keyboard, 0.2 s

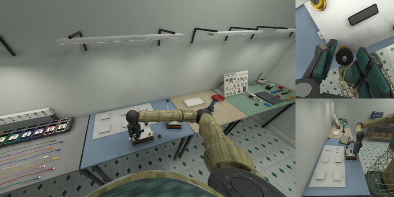R -98 721 411, 0 100 0, 90 0 -43, 40. Base. Camera 830, 0 64 77, 100 0 0

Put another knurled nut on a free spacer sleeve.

> d1 r9 q1
